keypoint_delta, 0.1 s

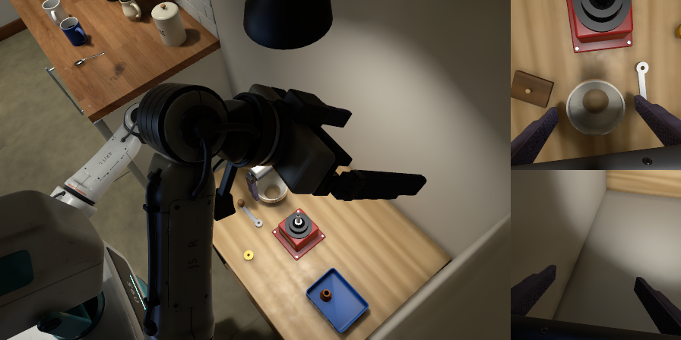R 107 392 258, 74 62 27, -46 18 87, 128. L -50 1003 550, 0 100 0, -78 0 -63, 124. Base. Camera 1092, -9 85 51, 99 10 0

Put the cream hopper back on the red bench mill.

R500500499 L497505507499500501499500501 B500500500
